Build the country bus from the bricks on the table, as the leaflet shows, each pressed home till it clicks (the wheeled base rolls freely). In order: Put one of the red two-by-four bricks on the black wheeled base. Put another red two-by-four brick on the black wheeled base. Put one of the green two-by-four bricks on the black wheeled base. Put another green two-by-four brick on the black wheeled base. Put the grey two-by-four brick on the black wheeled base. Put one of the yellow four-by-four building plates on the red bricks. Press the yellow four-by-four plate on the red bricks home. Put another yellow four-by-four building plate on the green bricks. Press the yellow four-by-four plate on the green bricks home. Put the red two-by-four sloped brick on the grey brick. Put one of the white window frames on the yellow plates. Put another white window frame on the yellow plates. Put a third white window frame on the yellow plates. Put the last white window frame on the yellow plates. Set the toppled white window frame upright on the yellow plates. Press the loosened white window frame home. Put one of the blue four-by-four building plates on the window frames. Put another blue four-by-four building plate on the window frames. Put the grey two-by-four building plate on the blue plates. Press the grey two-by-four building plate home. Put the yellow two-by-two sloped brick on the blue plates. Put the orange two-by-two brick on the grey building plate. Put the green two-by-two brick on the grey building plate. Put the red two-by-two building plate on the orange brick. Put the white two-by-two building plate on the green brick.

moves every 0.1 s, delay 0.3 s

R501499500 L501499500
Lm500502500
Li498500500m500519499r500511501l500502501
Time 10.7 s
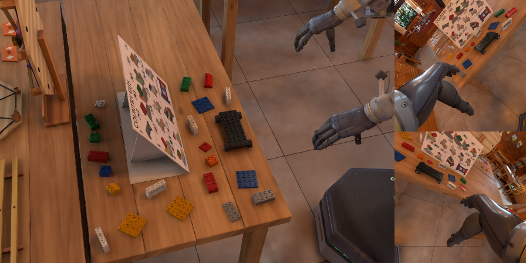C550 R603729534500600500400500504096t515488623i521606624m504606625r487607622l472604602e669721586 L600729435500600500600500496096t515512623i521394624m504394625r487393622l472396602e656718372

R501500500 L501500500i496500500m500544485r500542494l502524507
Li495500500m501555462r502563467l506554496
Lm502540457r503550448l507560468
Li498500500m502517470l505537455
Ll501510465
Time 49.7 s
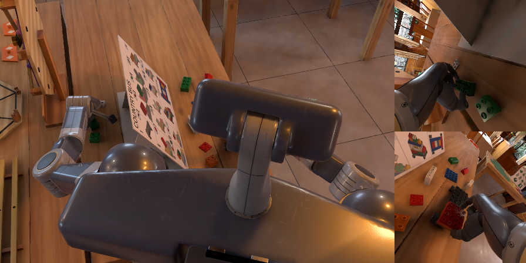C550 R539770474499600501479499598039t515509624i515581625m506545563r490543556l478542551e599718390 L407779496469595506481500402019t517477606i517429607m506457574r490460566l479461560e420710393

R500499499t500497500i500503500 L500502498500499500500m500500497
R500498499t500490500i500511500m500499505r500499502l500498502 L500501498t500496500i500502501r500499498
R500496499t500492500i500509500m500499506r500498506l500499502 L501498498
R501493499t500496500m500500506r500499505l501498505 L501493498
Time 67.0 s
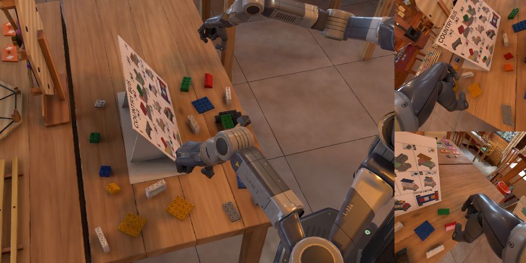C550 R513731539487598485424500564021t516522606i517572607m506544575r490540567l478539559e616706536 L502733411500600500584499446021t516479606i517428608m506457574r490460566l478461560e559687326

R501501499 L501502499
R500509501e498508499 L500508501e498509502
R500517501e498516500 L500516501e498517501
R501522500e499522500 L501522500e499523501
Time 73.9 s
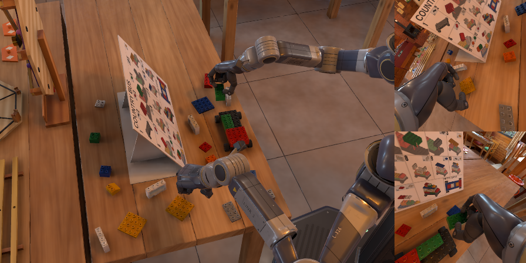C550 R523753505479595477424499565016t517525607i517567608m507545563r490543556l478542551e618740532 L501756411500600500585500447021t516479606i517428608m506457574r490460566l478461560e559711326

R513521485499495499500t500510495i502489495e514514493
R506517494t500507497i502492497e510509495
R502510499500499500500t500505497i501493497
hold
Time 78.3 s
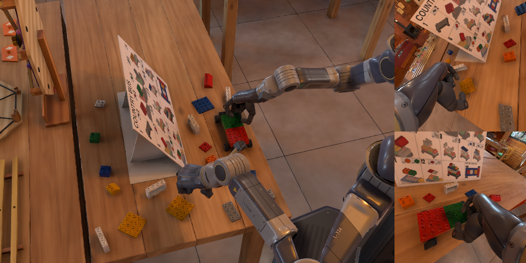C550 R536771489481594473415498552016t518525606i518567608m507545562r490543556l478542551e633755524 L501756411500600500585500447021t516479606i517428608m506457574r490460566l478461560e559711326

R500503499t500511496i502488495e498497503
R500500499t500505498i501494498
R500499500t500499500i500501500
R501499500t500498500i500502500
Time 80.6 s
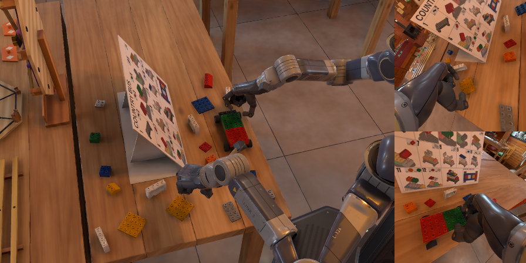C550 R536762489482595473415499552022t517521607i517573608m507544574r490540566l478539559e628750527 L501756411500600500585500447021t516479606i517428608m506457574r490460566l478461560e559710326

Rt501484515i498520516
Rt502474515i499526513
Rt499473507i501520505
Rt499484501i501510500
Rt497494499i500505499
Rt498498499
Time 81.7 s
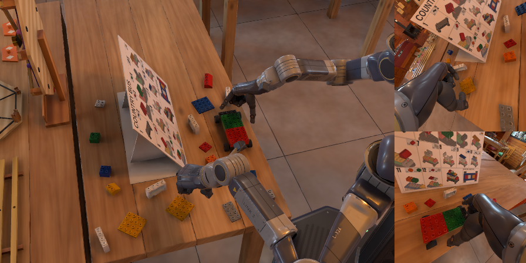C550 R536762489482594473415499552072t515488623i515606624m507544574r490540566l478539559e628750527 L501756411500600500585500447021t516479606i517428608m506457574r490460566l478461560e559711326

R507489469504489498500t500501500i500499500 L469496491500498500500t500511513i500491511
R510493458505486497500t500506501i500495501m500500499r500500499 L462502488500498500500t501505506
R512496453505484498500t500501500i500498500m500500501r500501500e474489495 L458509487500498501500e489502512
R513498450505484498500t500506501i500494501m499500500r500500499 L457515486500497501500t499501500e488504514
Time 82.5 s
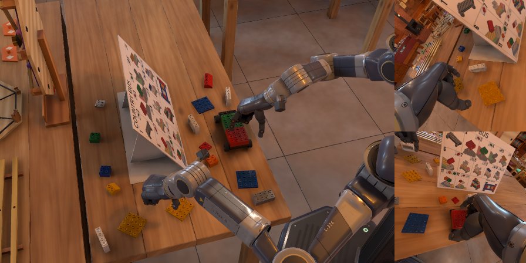C550 R543757460495598480402499521046t515505626i515588627m506544573r490540565l479539559e609742525 L473761402501600500588499452048t515497624i515410626m506457574r490460566l478461560e552711334

R513506450505484500500i500504499 L471524491500497501500
R513509451506484501500e476492474 L481522494500498501500
R513514453506484501500e479493473 L491518497
R512519459505485501500e486498477 L498511500
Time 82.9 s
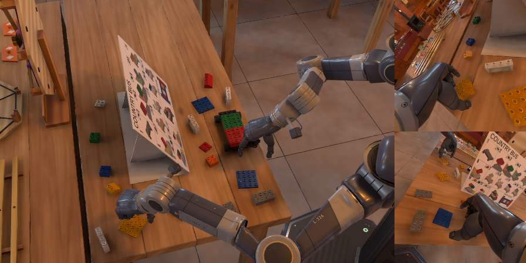C550 R547758441500599488400500500050t515502625i515592626m506543574r490540566l479539559e600739517 L458770398501600500589499455049t515497624i515410626m506457574r490460566l478461560e547715341

R510524469505485501500 L501504501
R506524481504488501500
R503520492502493501500 L501499501500499500500
R502513498500497501500
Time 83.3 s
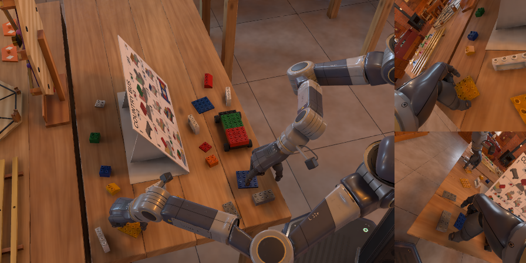C550 R552766422500600497403500477054t515500625i515594625m506544574r490540566l479539560e590737506 L454777397500600500590500456049t515497624i515410626m506457574r490460566l478461560e545718347

hold
hold
R501500500
L502499500
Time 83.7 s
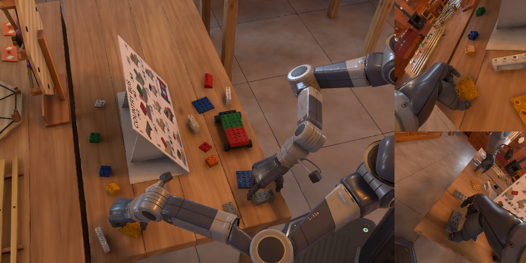C550 R553773419499600500406500467054t515500625i515594625m506544574r490540566l479539560e591739503 L454777397500600500590500457049t515497624i515410626m506457574r490460566l478461560e545719347

hold
R501499501
hold
hold
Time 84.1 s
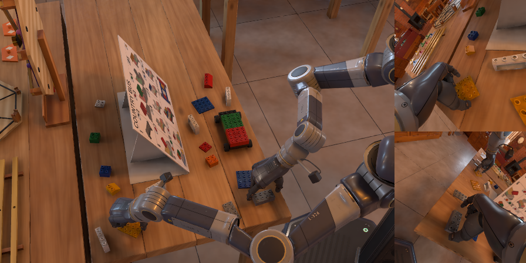C550 R553773419499600500405499467054t515500625i515594625m506544574r490540566l479539560e591739503 L454777397500600500590500457049t515497624i515410626m506457574r490460566l478461560e545719347

R501498501 L501498501
hold
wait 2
R503505500500499499500t500506499i500491500
R504511500t500510499i500487500
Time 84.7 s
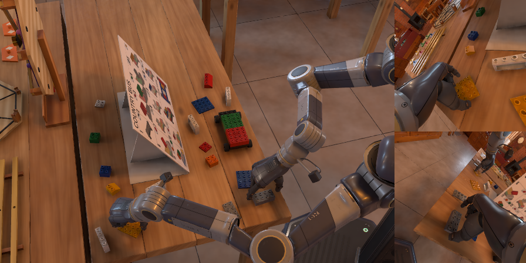C550 R553773419499600500405499467054t515500625i515594625m506544574r490540566l479539560e591739504 L454777397500600500590500457049t515497624i515410626m506457574r490460566l478461560e545718347

R503512501t500510500i500487500
R502509501t500511500i500495500
R501506501t500505500i501495500
Rt501518499i502482498m500500498r500500498l500500498
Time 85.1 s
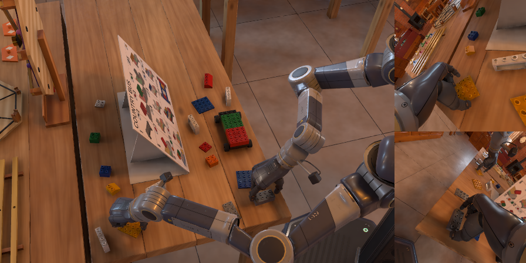C550 R554776419500600500406500466041t516507624i515584625m506544574r490540566l479539560e592740504 L454777397500600500590500457049t515497624i515410626m506457574r490460566l478461560e545718347

Rt502530495i503469494m500500497r500500497
R501501500t502535493i503466492m500500497r500500497l501500497
Rt502535493i503466492m500500497r500500497
Rt502535493m500500497r500500497l501501497
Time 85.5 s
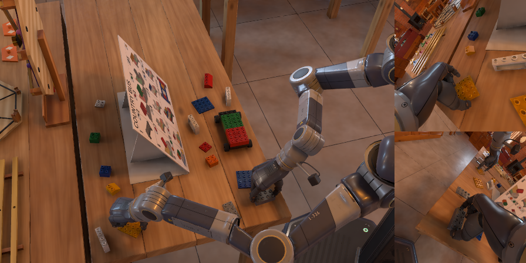C550 R554778419500600500406500467039t516509624i516582625m506544573r490540565l479539559e593742504 L454777397500600500590500457049t515497624i515410626m506457574r490460566l478461560e545718347

R501498500m500500497r500500497e497496501
R501494500m500500497r500500497l500500498
R501486501m500500497r500500497l500500498
R501477502
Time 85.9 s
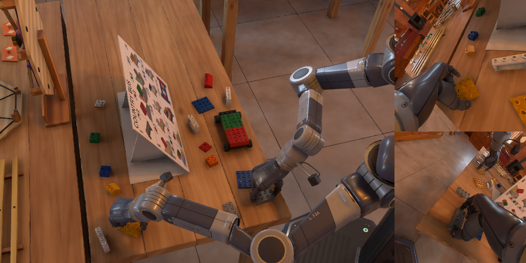C550 R554778419501600500406501467038t515510624i515582625m506544569r490540561l479540555e593741504 L454777397500600500590500457049t515497624i515410626m506457574r490460566l478461560e545719347

R499466508500501500500m500500497r500501498l500501498
R496459515e491481508
R492461528500502500500
R490468540500502500500m500501499r499501499l500501499
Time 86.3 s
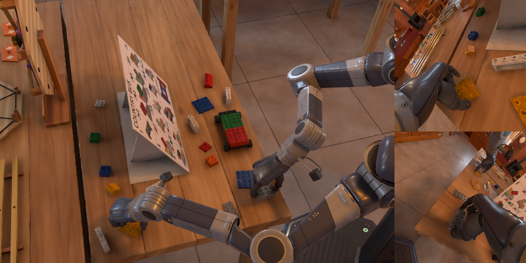C550 R554771419500600500406500467038t515510624i515582625m506544566r491540558l479540553e591739504 L454777397500600500590500457049t515497624i515410626m506457574r490460566l478461560e545718347

R488478547500502500500
R486486551500502500500e520495534
R485492553500502500500r500502499e525497534
R485496553500502500500e528500531
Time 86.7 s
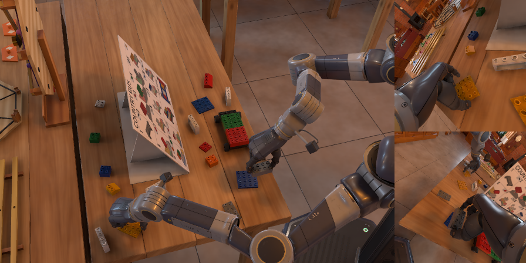C550 R550755433500600500405500469038t515510624i515582625m506544563r490541557l478541551e590732511 L454777397500600500590500457049t515497624i515410626m506457574r490460566l478461560e545718347

R485499553500502500500
R485501553501502500500
R485503553501502501500
R486505553500502501500
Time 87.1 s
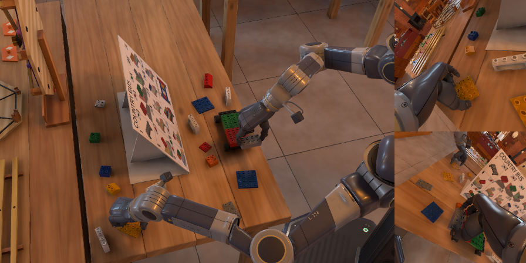C550 R543752456500600500404500472038t515510624i515582625m506545563r490543556l478542551e601731526 L454777397500600500590500457049t515497624i515410626m506457574r490460566l478461560e545718347

R486507553500503500500e524501514
R485508552e520499512
R487510547500502500500e516501508
R489512540500502501500e513503505
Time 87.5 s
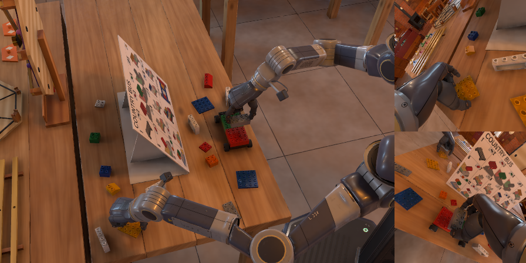C550 R536754479500600500403500475038t515510624i515582625m506545563r490543556l478542551e613733534 L454777397500600500590500457049t515497624i515410626m506457574r490460566l478461560e545718347

R493513527
R497512514
R500507505500501500500
hold
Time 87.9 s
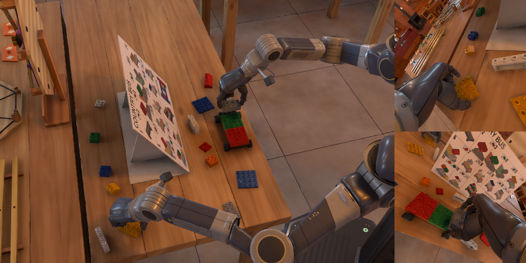C550 R530759498500600500402500478038t515510624i515582625m506545563r490543556l478542551e621734538 L454777397500600500590500457049t515497624i515410626m506457574r490460566l478461560e545719347

hold
hold
hold
hold
R501500499
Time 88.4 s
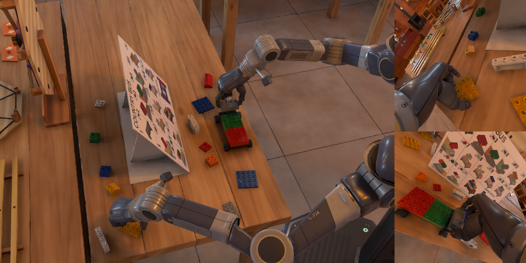C550 R530762500500600500402500479038t515510624i515582625m506545563r490543556l478542551e623735538 L454777397500600500590500457049t515497624i515410626m506457574r490460566l478461560e545718347

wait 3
R500501499500499500500
R500504499499499499500
R500510500
R501515500
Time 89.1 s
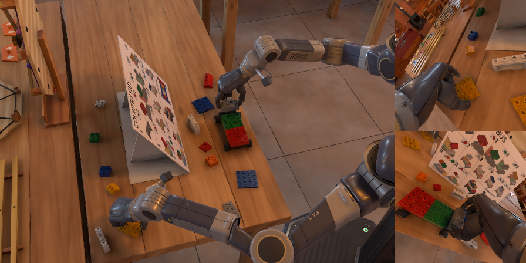C550 R530762500500600500402500479038t515510624i515582625m506545563r490543556l478542551e623735538 L454777397500600500590500457049t515497624i515410626m506457574r490460566l478461560e545718347

R501512500
R501506500
R501503499
R502502498
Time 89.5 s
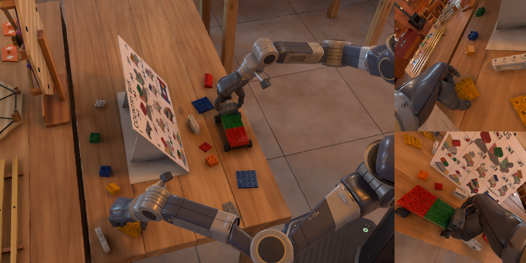C550 R529766500501600499402501478038t515510624i515582625m506545563r490543556l478542551e623737537 L454777397500600500590500457049t515497624i515410626m506457574r490460566l478461560e545718347

R502502499
R501503500
R501506500500499501500
R501509500
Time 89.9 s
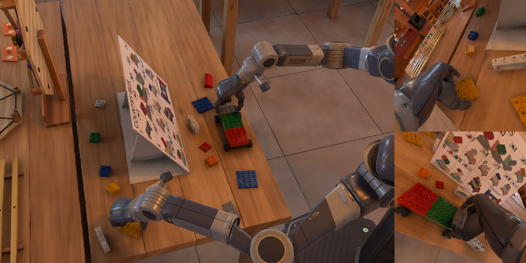C550 R529768499501600499402500478038t515510624i515582625m506545563r490543556l478542551e624738536 L454777397500600500590500457049t515497624i515410626m506457574r490460566l478461560e545718347

R501512500
R501514500
hold
R501511500500500498500
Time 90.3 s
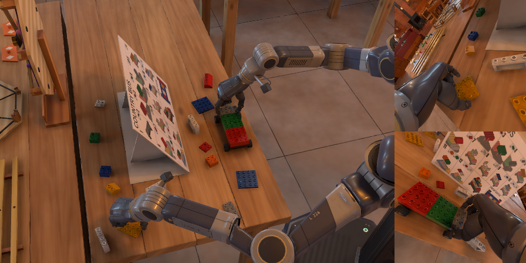C550 R529769499499600499403499477038t515510624i514581625m506545563r490543556l478542551e624739536 L454777397500600500590500457049t515497624i515410626m506457574r490460566l478461560e545718347

R501511500
R501511500500500498500
hold
hold
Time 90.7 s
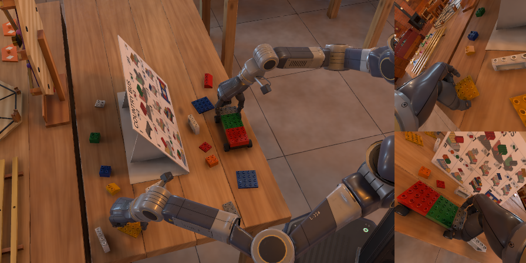C550 R529770499500600499403499477039t515509624i514581625m506545563r490543556l478542551e624740535 L454777397500600500590500457049t515497624i515410626m506457574r490460566l478461560e545719347

hold
L501506500
L502512499
L502512500
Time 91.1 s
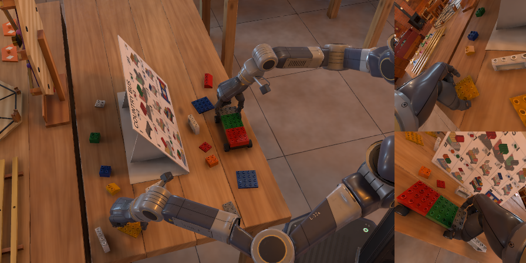C550 R529770499500600499403500477039t515509624i514581625m506545563r490543556l478542551e624739535 L454777397500600500590500457049t515497624i515410626m506457574r490460566l478461560e545719347

L501508500
L501508500
hold
hold
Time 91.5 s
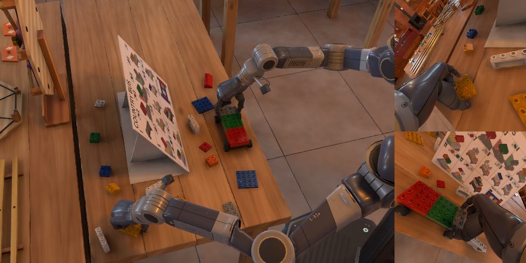C550 R529770499500600499403500477039t515509624i514581625m506545563r490543556l478542551e624739535 L455780397500600500590501457048t515497624i515410626m506457574r490460566l478461560e546720347

R501505501t501518498i502483498 Lt501496497i500506490
R501501501t500501500i500500501 Lt501490489i500511482
R501500500t500498500i500501500 Lt501487484i501510484
Rt500497500i500502500 Lt501488486
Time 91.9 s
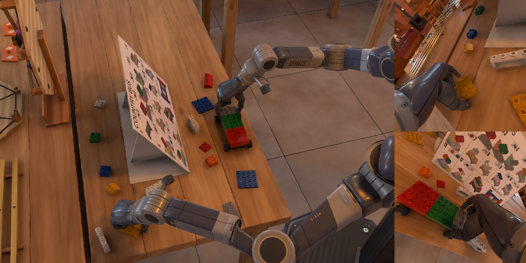C550 R529770499500600499403500477039t515509624i514581625m506545563r490543556l478542551e624739535 L455780397499600501590501457049t515497624i515411626m506457574r490460566l478461560e546721347

R502499500t500497500i500503500 L502500500500500501500t499498499i500501500
R502498500t500494500i500507500m500499503r500499502l500499501 Lt499499505i500505501m500500498r500499498l501500498
R502496500t500492500i500510500m500500506r500497503l500499503 Lt499498505i500506501m500500497r500500497
R501493500t500495500i501508500m500499507r500498506l500499503 Lt500497499i501505497m500500497l501500497
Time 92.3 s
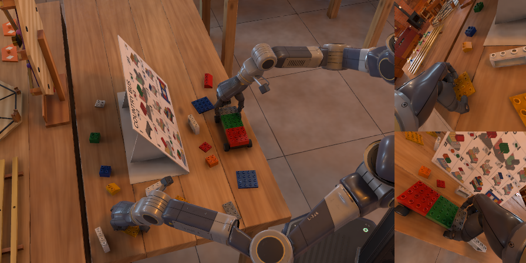C550 R529770499501600499403501477043t515506624i514583625m506545563r490543556l478542551e623739535 L454782397501600500590499457033t516486610i516420608m506457574r490460566l478461560e546721348

R500487500m500500506r500499504l501498506e496491504 L501501499m500500497r500500497
R502482501500501500500m500500505l501499504e496489506 Lt500496498m500500497l500499498
R513479508500504500500r500500502l500500503e506493508 Lr500499498
R524480518500507500500m500500502r500500502l500500502e519498509 Lt500494498i501505499m500499498r500499498l500499498
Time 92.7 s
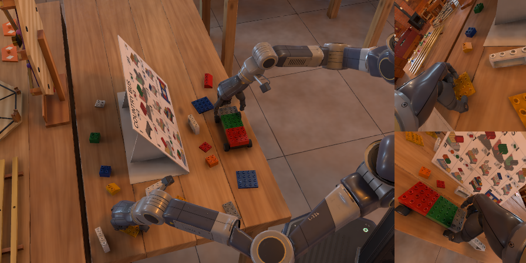C550 R530769500501600499403501477055t515499624i514593625m506544569r490540559l478541554e623739536 L455781397500600500590500457032t515486614i516422610m506457571r490460564l479461557e546721347

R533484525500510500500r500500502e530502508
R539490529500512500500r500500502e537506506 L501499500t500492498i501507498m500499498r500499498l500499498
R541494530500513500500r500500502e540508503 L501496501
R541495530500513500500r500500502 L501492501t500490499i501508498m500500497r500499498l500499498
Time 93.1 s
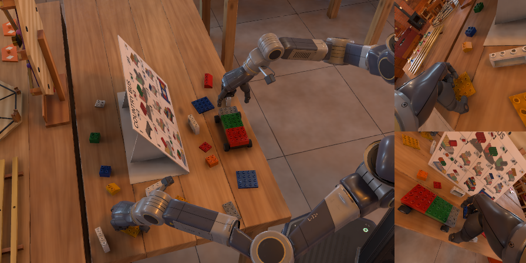C550 R535761503501600499401501483055t515499624i515594625m506544574r490540563l478540558e627736539 L455782396500600500590499457033t516487612i516422608m506456568r490459561l479460555e546721347

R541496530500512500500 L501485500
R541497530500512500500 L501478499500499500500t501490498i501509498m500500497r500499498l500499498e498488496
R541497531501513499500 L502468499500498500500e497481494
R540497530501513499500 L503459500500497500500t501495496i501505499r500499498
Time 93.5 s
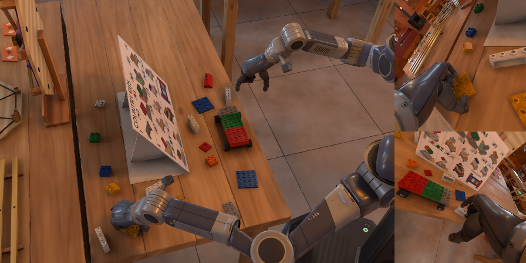C550 R551757516500600499400500502055t515499624i515594625m506544574r490540565l478539559e644739540 L455780397500600500590500457033t515487611i516422608m506455566r490458559l478459553e546720347

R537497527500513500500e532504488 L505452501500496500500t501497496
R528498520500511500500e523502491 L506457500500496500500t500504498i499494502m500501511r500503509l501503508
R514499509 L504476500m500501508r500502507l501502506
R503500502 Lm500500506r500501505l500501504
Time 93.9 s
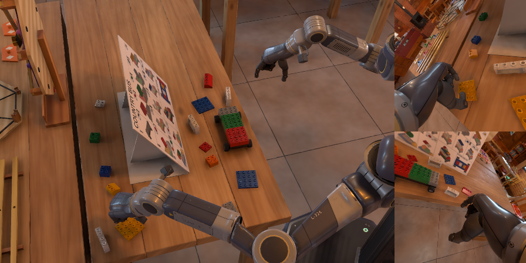C550 R569756529500600500402500521055t515499624i515594625m506544574r490540566l478539559e662743536 L455767396500600500591500459019t516477609i517431606m506455563r490457557l478458551e545713344

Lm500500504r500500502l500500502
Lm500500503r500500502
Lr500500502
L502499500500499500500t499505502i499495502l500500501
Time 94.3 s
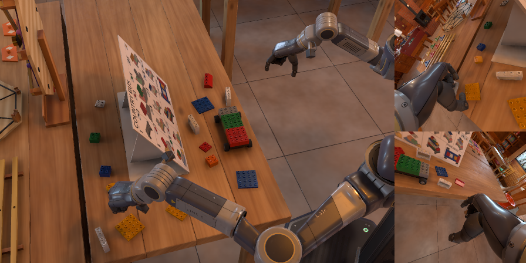C550 R576755535499600500405499530055t515499624i515594625m506544574r490540566l478539559e668744533 L457756397500600500593500462024t516480607i516426607m506456571r490459563l479460557e545708342

L501501499501497500500t499510510i499487514
L499503499502493500500t499513516i499488517
L499505498502488499500t500511514
L499506498503484499500t502506507i500497504
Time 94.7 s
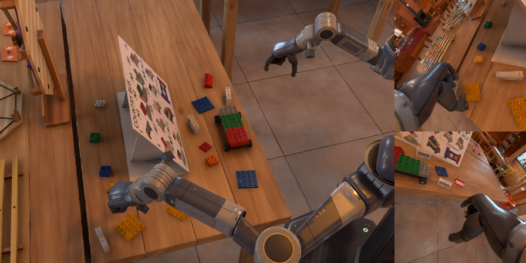C550 R576755535500600500405500530055t515499624i515594625m506544574r490540566l478539559e668744533 L457756397500600500593500463026t516482607i516424608m506457574r490459565l478461559e545708342

L499507498504482500500t501501502
L499508498504482500500t501501500
L499510498504482500500t500501500e498501504
L499511497504481500500t499501500
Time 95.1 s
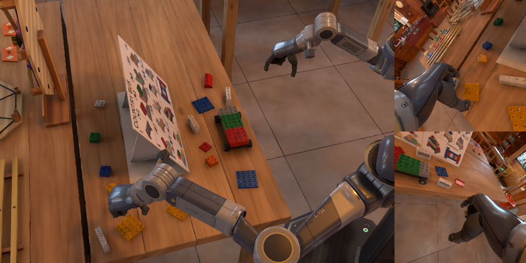C550 R576755535500600500405500530055t515499624i515594625m506544574r490540566l478539559e668744533 L456758396501600503598500479047t516496624i515411625m506457574r490459566l478461559e545708342

L499511497504481501500
L499512497504482501500t499500500
L499513497504482501500
L499513498504481501500
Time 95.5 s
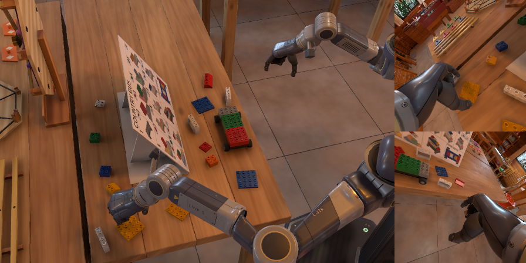C550 R576755535500600500405500530055t515499624i515594625m506544574r490540566l478539559e668744533 L455763395499599511599500511049t516497624i515410625m506457574r490459566l478461559e545710344

L499512499504481502500e496504509
L500511498504482502500
L501509498503482502500
L502509499503482502500
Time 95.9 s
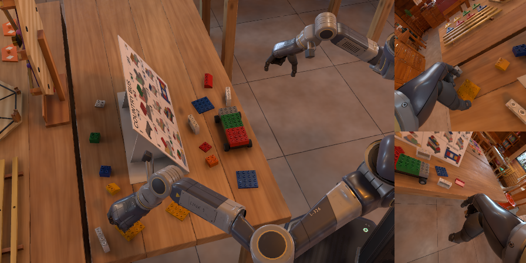C550 R576755535500600500405500530055t515499624i515594625m506544574r490540566l478539559e668744533 L454768395494599515594500534049t515497624i515410625m506456574r490459566l478461559e544713346

L501508500503483503500
L501507500503485502500
L501506499501490501500
L501505500500495501500
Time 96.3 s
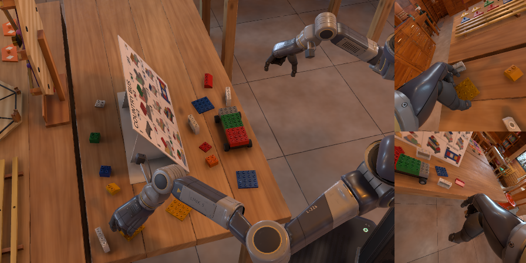C550 R576755535500600500405500530055t515499624i515594625m506544574r490540566l478539559e668744533 L454773394487597518581500559049t515497624i515410625m506456574r490459566l478461559e543715350

L501503500
hold
hold
hold
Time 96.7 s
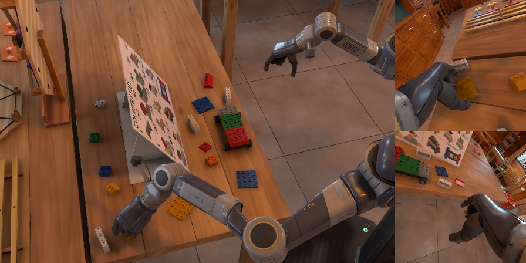C550 R576755535500600500405500530055t515499624i515594625m506544574r490540566l478539559e668744533 L453776394482597518571500571049t515497624i515410625m506456574r490459566l478461559e542718353

hold
L501500499
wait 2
L501500499
L501506500501499500500
L500512500
L500512500
L501508500e499500503
